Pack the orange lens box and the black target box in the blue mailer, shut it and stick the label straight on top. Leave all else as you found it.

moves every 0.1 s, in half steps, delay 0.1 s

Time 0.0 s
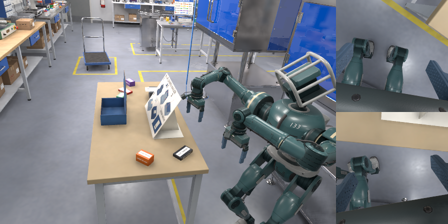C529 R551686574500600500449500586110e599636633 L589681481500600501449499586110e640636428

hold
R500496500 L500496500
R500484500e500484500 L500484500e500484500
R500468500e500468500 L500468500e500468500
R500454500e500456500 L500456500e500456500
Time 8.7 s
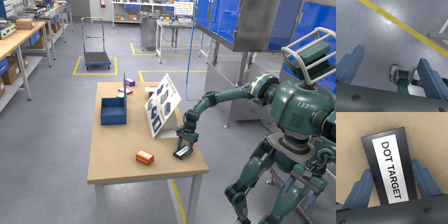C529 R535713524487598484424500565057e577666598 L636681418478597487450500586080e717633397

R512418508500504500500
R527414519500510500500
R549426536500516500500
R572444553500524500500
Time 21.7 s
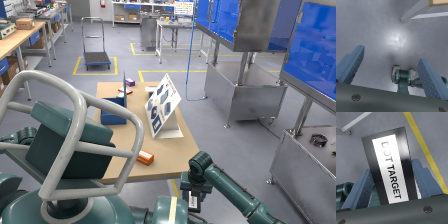C529 R534686415503598521599500487057e580651350 L390681435503597526599500486080e322633385

B501538476
B501538476
B501537476
B501536476
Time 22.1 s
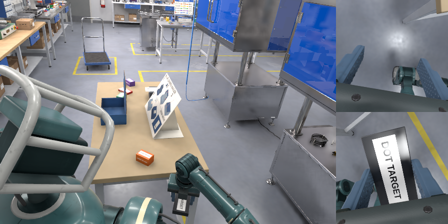C529 R525686412504598520598500481057e569651345 L383681441505597525598500480080e313633394

B501536476
B500535477
B500535478
B501534478
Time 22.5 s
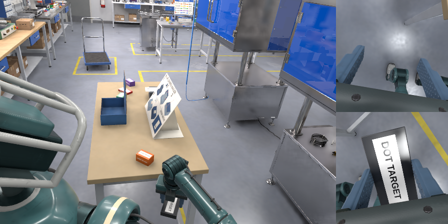C529 R514686409505598520596500473057e551651338 L375682449507597525596500472080e301633409

B501534478
B501532479
B500532480
B500531480
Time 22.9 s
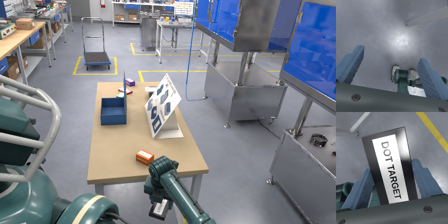C529 R505686407507598520594500467057e537651334 L368681456509597525594500466080e292633420

B501530480
B501529481
B501529482
B500528482
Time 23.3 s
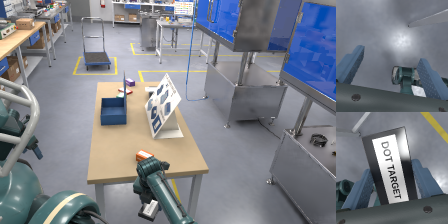C529 R497686406508598519592500461057e524651331 L363681462510597524592500461080e285633431

B500527483
B500526483
B500526484
B501525484
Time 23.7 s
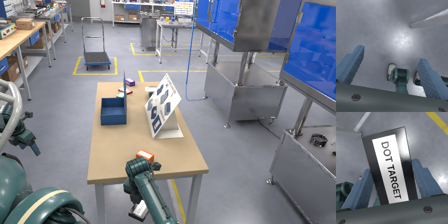C529 R490686405509598519590500457057e516651329 L359681467511597524590500457080e280633439

B501524485
B500522485
B500521486
B500520487
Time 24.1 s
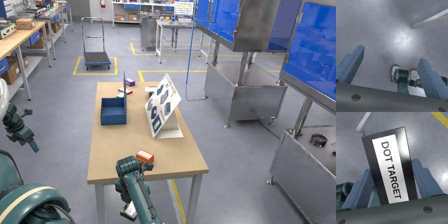C529 R482686405510598518588500453057e503651327 L355682474512597523588500452080e274633450

B500520487
B500519487
B500518488
B500517489
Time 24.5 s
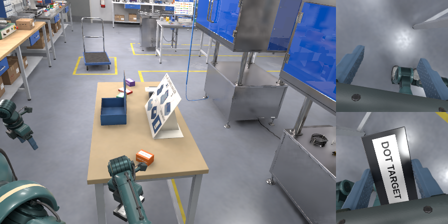C529 R477686404510598518586500449057e495651326 L352681478513597522586500449080e271633458

B500516490
B501515491
B501514492
B500513492
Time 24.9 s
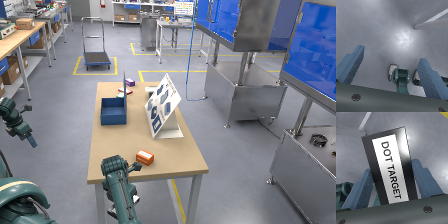C529 R472686405511598518585500447057e489651326 L350681482514597522584500447080e268633464

B500511492
B500510493
B500509494
B500509495
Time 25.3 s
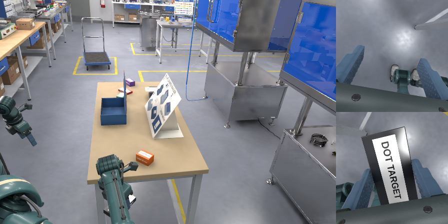C529 R469686405511598517584500445057e484651326 L348681485514597522583500445080e266633468

B500507495
B500506496
B500505497
B500504498
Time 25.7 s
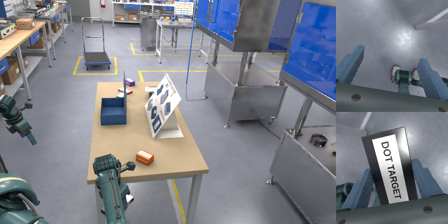C529 R467686405512598517583500444057e481651326 L348681487514597522583500444080e265633471

B500503498
hold
hold
B500501499
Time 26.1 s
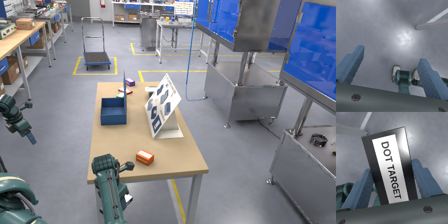C529 R467686405512598517583500444057e480651326 L347681488515597521582500443080e265633471

B501503499
B502505498
B503506497
B503507496
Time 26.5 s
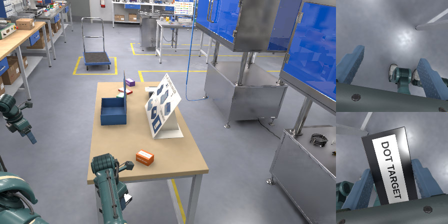C529 R466686406512598517582500443057e479651327 L347681489515597521582500443080e264633474

B504509496
B504511495
B505513494
B506515493
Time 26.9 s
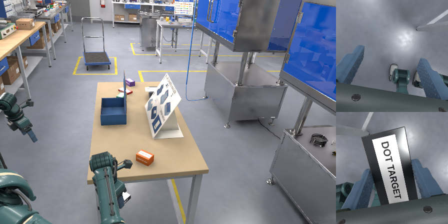C529 R464686408512598517581500442057e476651329 L346681493515597521581500442080e263633479

B507516493
B507517492
B508519491
B509521490
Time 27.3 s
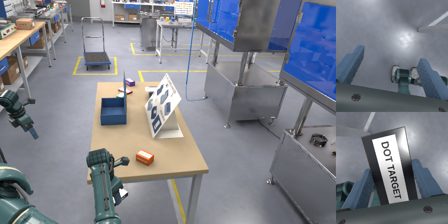C529 R460686412512598517580500440057e470651333 L345681500516597521580500440080e262633488

B509522490
B510523489
B510524489
B511526488
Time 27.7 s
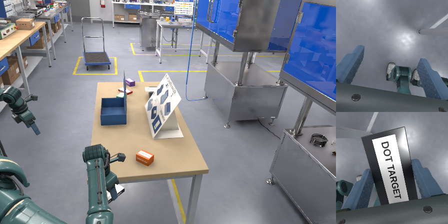C529 R456686417513598516578500438057e465651337 L343681508516597520578500437080e260633497

B512528487
B512529486
B513530486
B513531486
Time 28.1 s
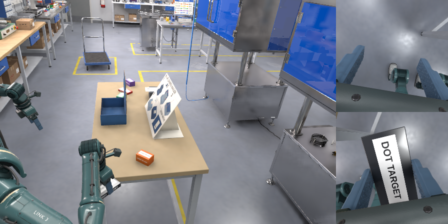C529 R451686425514598516575500434057e455651345 L342681521517597520575500434080e258633515

B513532485
B514533484
B515534484
B515535484
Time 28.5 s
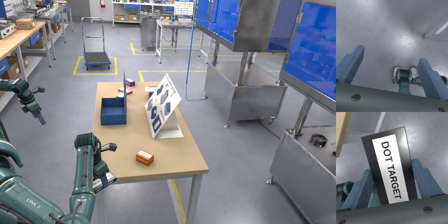C529 R445686433514598515572500431057e446651353 L341681534518597519572500431080e257633532

B515536483
B516536483
B517538482
B517539482
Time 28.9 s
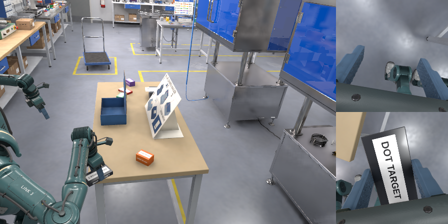C529 R439686443515598515569500427057e436651363 L340681549519597518568500427080e256633551

B517540482
B516539482
B517540481
B517540481
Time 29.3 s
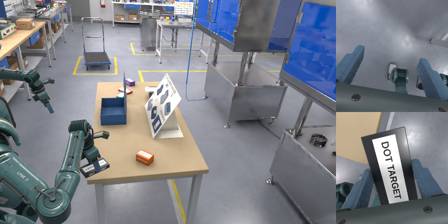C529 R434686454516598514565500424057e426651374 L340681565520597517564500423080e257633572

B518541481
B518541481
B518541480
B517541480
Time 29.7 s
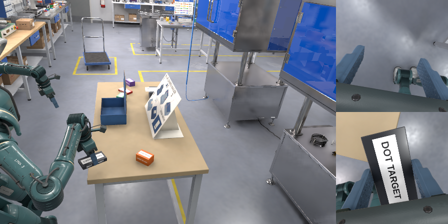C529 R429686464516598513561500421057e418651383 L341681580521597516560500420080e258633588

B517541481
B518541481
B518541481
B518542480
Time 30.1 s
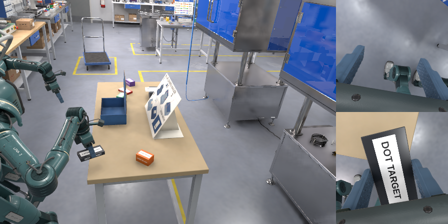C529 R424686478517598512555500417057e407651399 L344681599522597514555500416080e262633615

B518541481
B518541481
B517541481
B517540481
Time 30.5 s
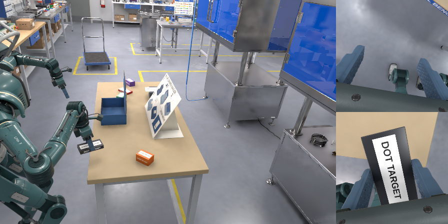C529 R420686490518598511551500414057e398651412 L347682615522597513550500413080e266633636

B517540481
B517539482
B517539482
B516538482
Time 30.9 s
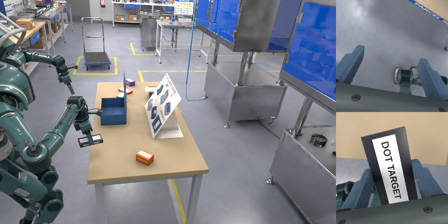C529 R417686502518598510546500411057e391651425 L351681631523597512545500411080e271633656

B516538482
B516536483
B515535483
B515535484
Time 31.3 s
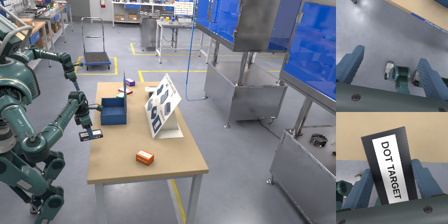C529 R415686513519598509541500409057e385651438 L356682645524597511541500409080e277633674

B514534484
B514533485
B514532485
B513531486
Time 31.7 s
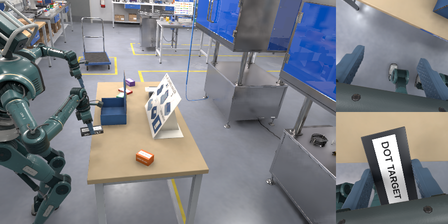C529 R413686523519598508537500407057e380651450 L360681658524597510536500407080e283633691

B512529486
B512528487
B512527487
B511526488
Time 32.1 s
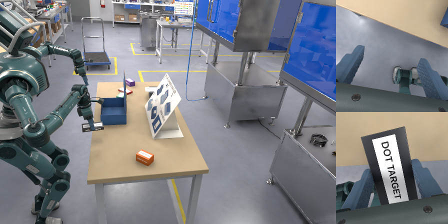C529 R412686530520598507534500406057e377651457 L364681667524597509533500406080e287633701

B510524489
B509523489
B509521490
B509520491
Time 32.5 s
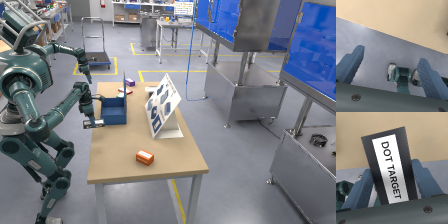C529 R411686538520598506530500405057e373651468 L369681677525597508529500404080e294633716

B508519492
B507517492
B506515492
B505513493
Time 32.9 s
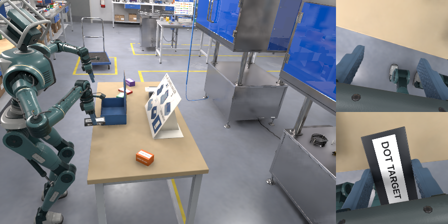C529 R411686544520598506528500404057e371651474 L372681684525597507527500404080e298633724

B505512494
B504511496
B504509496
B503507497
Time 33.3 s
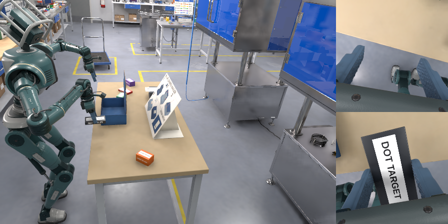C529 R411686547520598506526500404057e370651478 L374682688525597507526500403080e300633729

B502505497
B501504498
hold
hold
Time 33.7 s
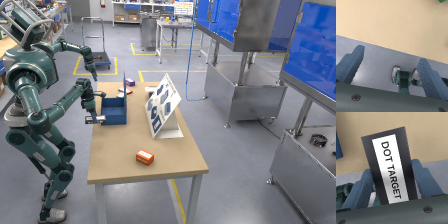C529 R411686548520598505526500403057e370651479 L374681689525597507525500403080e301633730

hold
R504500517
R508502539
R513506571500502500500
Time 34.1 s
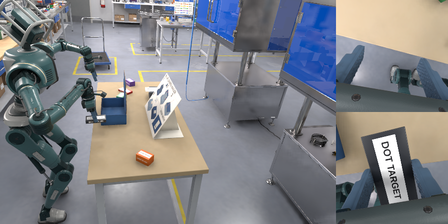C529 R412686552520598506526500403057e373654483 L374681689525597507525500403080e301633730

R519508594500504500500e574530585
R521508610e581498589
R522508616500504498500e578484594
R523510620e570482600
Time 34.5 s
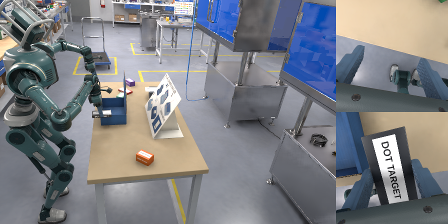C529 R416688574520598504523500403057e390656502 L374682689525597507525500403080e301633730

R524510618502504500500e556488604
R524508614e542496607
R519508604502502500500e529504602
R514506581e517504578
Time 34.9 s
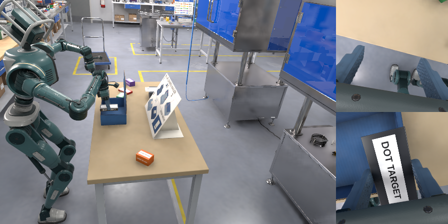C529 R421690598520598504521499402057e400655525 L374681689525597507525500403080e301633730

R509506553502502500500e510498549
R506502525e504500524
hold
hold
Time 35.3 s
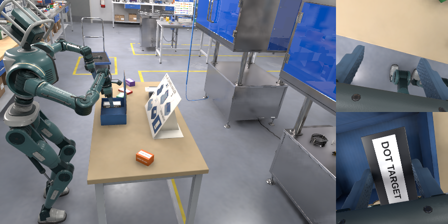C529 R423691605520598504520500402057e401655531 L374682689525597507525500403080e301633730

hold
R500512500
R502528501
R504552501
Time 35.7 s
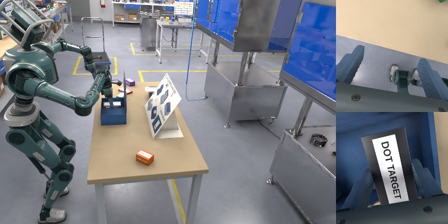C529 R423693605520598504520500402057e401655531 L374681689525597507525500403080e301633730

R507568502
R509574502
R509572502
R507558502
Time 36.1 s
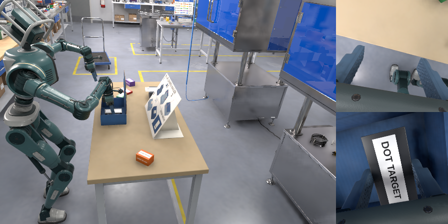C529 R425709606520598504520500402057e398663531 L374681689525597507525500403080e301633730

R502542501
R502522501
R502512500
R500504500
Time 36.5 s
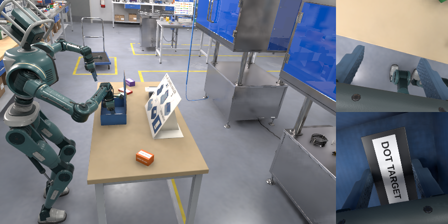C529 R425715606520598504520500402057e397665531 L374681689525597507525500403080e301633730

R500502500
hold
hold
R500500500500500500518
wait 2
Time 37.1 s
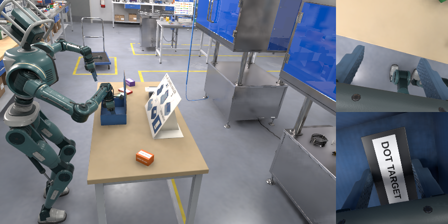C529 R425716606520598504520500402066e397665531 L374681689525597507525500403080e301633730

hold
R498494500
R496484499
R493464498e509480496
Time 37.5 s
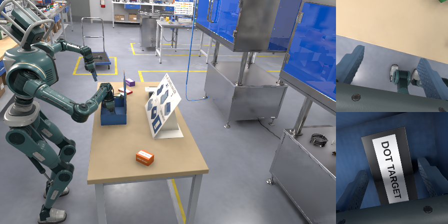C529 R425715606520598504520500402075e397665531 L374681689525597507525500403080e301633730

R489438497
R485420489500502500500
R485412479500504498500
R492426459500508498509
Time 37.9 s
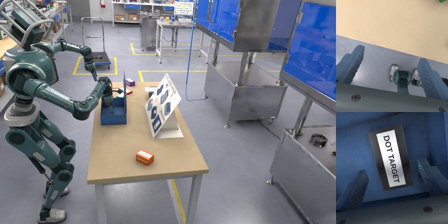C529 R423701604521598504519500402075e400658529 L374681689525597507525500403080e301633730

R506452431498514499500
R518478405498520499500
R524494389499522496500
R531502381499524496500e464486402
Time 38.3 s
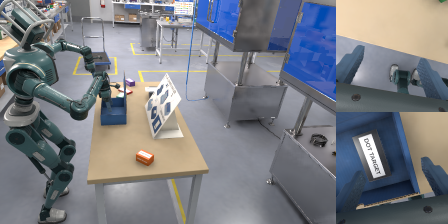C529 R423692591522597501510499400084e398656519 L374681689525597507525500403080e301633730

R537504382499526496500e461480407
R547504388499526496500
R556504394499524496500
R568502397499524494500
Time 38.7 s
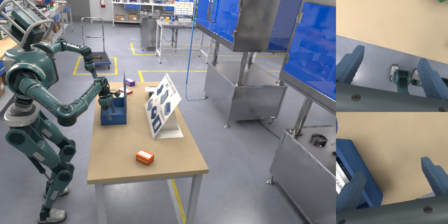C529 R432692563526597496489499401084e388652497 L374681689525597507525500403080e301633730

R574502400499526494500
R577502403499526496500
R577500403499524496500
R577500403499524494500e490484484
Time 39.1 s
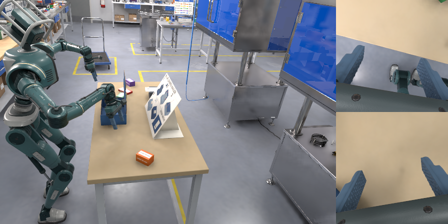C529 R448692541527596490471499404084e383649491 L374681689525597507525500403080e301633730

R577500403499524494500
R578504405499524494500
R575510412499522494500
R572520425499516494500
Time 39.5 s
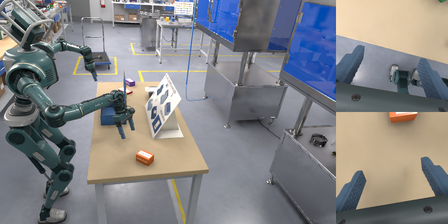C529 R463693520529595485455499411084e384648491 L374681689525597507525500403080e301633730

R568532442499510496500
R557536462500506498500
R538528478
R522518490
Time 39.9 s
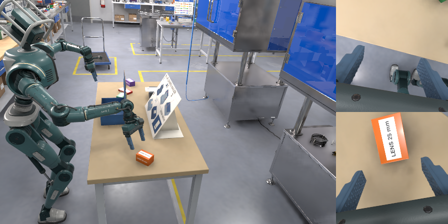C529 R476700508528594482448500415084e389649497 L374681689525597507525500403080e301633730

hold
R503502503
hold
hold
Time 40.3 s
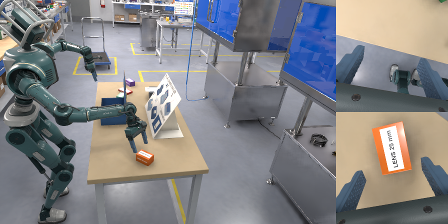C529 R478701507529594482448500414084e389650498 L374681689525597507525500403080e301633730

R500500500
hold
R505506497
R511514493
R518526489
R521538487
